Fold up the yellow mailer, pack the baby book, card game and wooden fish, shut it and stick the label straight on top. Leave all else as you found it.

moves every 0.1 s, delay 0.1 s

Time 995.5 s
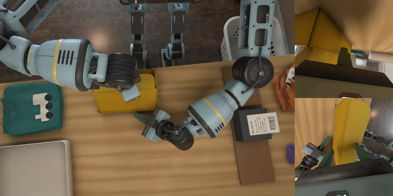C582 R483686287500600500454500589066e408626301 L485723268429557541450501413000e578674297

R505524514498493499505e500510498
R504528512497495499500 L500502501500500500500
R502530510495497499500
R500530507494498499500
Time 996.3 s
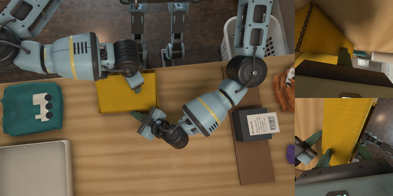C582 R485706296501599488447511584084e409637299 L484723268429557541450500414000e578674297

R498519508500497500508e502508499
R496516512503496501500
R495511514505495502512
R494510516507493502500
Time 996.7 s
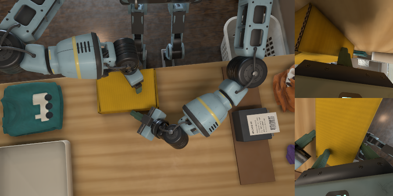C582 R484712300502599488445511583101e408639299 L484724269429557542449500414000e578674297

R494511513507493502504
R495514508506495502500
R497514503
R498509501502499501500
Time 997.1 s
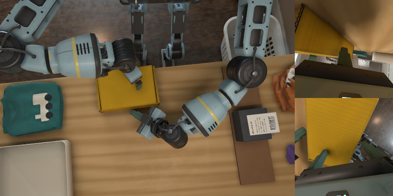C582 R482717304501600495439504579110e407642300 L484724269430557542449500414000e578674297

hold
hold
R493489497501496500489 L508480491500500500510
R486479494501493499469 L518462484501499500508
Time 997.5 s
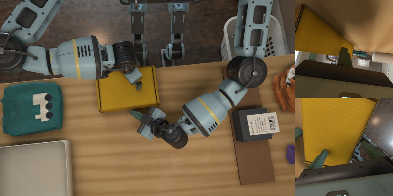C582 R482718304501600496438503578110e406642301 L484723269430557542449500414000e579673297

R481481490500489498500 L531460487504494499500e534477495
R477490488500487498465 L542472496509488497504
R475494486501486497500 L549479501513484496500
R474494487501486497474 L551482504514484496506
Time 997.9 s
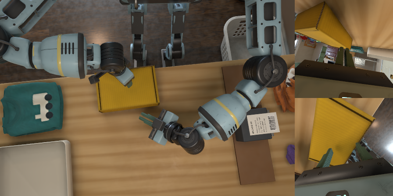C582 R473711300505600497425505566059e394638310 L499708265426556538460510409010e598665297

R474495487500486497500e476495525 L551484505514484496500
R475495487500486498475 L551485505513484495503
R475494487500485498500 L552486504513483495500
R474494487500485497475 L553487503514483496503e546484526
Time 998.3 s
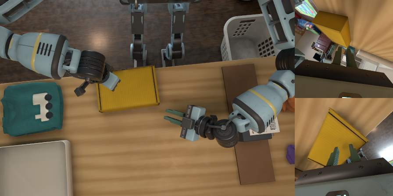C582 R462708294509600499413509549020e384637321 L522701267422555530485530406015e621660306

R474495487500486497500 L553489503514483496500
R476495487500487498500 L554490502514483495503
R486497492500491499500 L554492501514484495500
L555494499514483496504
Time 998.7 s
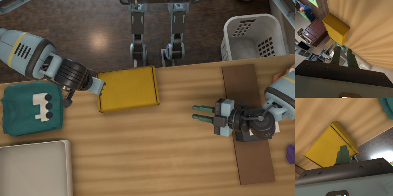C582 R451706288514599501406513531000e379637328 L545696268419555520512550414021e638654319

L554497497514483496500
L555498497514483495503e521488526
L555500496514483495500e518488525
L555502495514483495503e514491521
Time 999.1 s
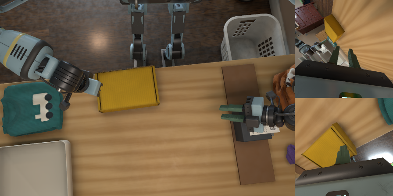C582 R451706288514599501405513530000e380637328 L569695267419557510537564433028e647650330

L555504494514483495500
L555503493514483495503
L555503493514483495500
L555504494513483495503
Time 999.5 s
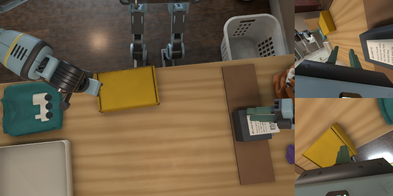C582 R451706288514599501405513530000e380637328 L593696264421562502556572459034e651648337

L555505494513482495500
L555505494514482495503
L552507493514483495500
L546512493513484496500e497498493
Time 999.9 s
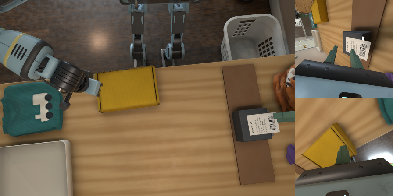C582 R451706288514599501405513530000e380637328 L617698261426568495568573491040e652647339

L525524495508490497500e496502492
L503531497
R499500500 L495523499
L497508500
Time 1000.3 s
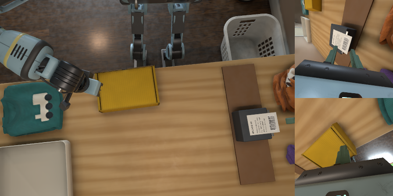C582 R451706288514599501405513530000e379638328 L625708260429571493570571507040e651649336

hold
hold
L493508499500499500500
L486516498
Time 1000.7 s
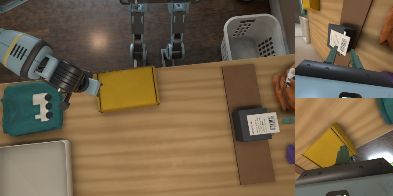C582 R451706288514599501405513530000e379637328 L625709260430571493570571507040e651649336

L483518498500499500500
L484512498
L489500499
L494491500
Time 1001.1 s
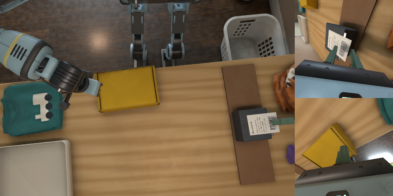C582 R451706288514599501405513530000e379638328 L618715259430571492570571508040e650651336

L499491500
hold
hold
L500500500500500500496
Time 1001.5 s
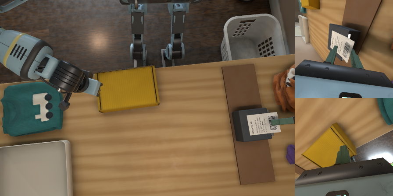C582 R451706288514599501405513530000e379638328 L617712259430571492570571508040e651650336

hold
L500500500500500500496
hold
L500500500500500500496
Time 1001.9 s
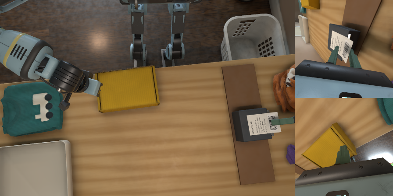C582 R451706288514599501405513530000e379638328 L617712259430571492570571508032e651650336

hold
L500500500500500500496
hold
L500500500500500500496
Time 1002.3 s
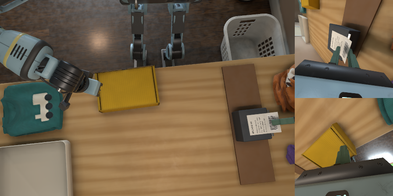C582 R451706288514599501405513530000e379638328 L617712259430571492570571508024e651650336

hold
L500500500500500500496
hold
L500500500500500500496
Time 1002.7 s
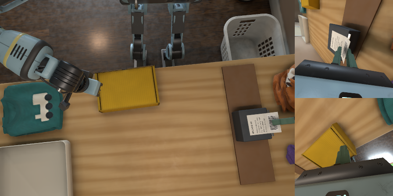C582 R451706288514599501405513530000e379638328 L617712259430571492570571508016e651650336

hold
L500500500500500500497
hold
L500500500500500500497
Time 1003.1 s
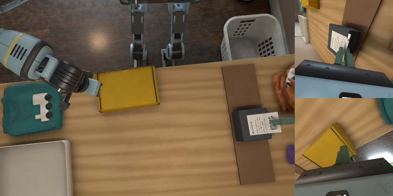C582 R451706288514599501405513530000e379638328 L617712259430571492570571508008e651650336

hold
hold
hold
L501490500
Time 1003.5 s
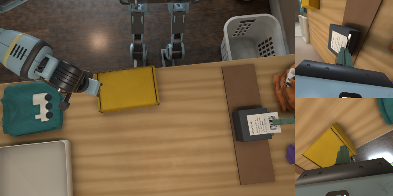C582 R451706288514599501405513530000e379638328 L617712259430571492570571508001e651650336

L501478500
L502462501
L497454502
L482461506
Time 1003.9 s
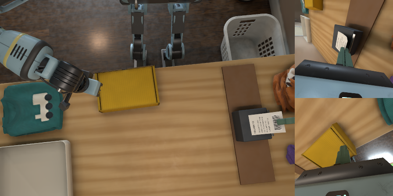C582 R451706288514599501405513530000e379638328 L617703259430571492570571508000e652647338

L463475509500500501500
L453489511e503493507
L449496512
L449499513500500501500
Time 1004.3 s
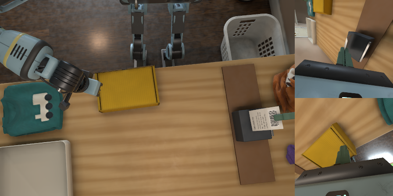C582 R451706288514599501405513530000e379637328 L604692262429570492570571508000e654643342

L449501513500500502500
L448499513
L448499513
L448500512500500501500e494497486
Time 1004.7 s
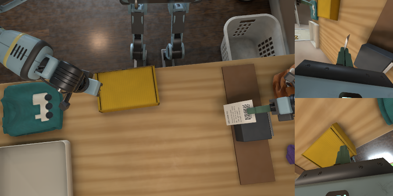C582 R451706288514599502405513530000e380637328 L579691269428569492569572508000e653643341

L447500512e493496484
L449500512500499501500e491497482
L448501512500499502500e488497478
L448502513e484497474
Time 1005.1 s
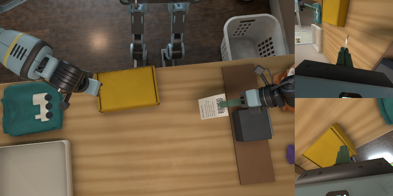C582 R451706288514599501405513530000e379637328 L559691273428568491568573508000e650642335

L448501513e482495472
L449501512499500501500e478492470
L448503512e473491467
L448501512500500501500e468489466
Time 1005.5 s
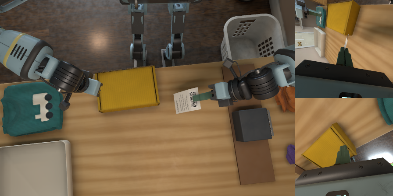C582 R451706288514599501405513530000e379637328 L534692279426567491567574508000e639639319

L448503513500499501500
L448503513500499502500
L448503513
L449503512500499501500
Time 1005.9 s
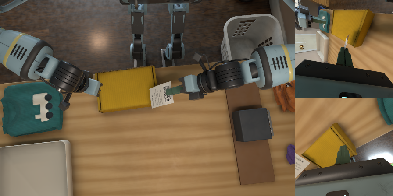C582 R451706288514599501405513530000e379637328 L511693285425566491565575508000e622636305

L449503511e456512475
L449503512500499501500e455515478
L450504512e456520482
L462511510e466523489
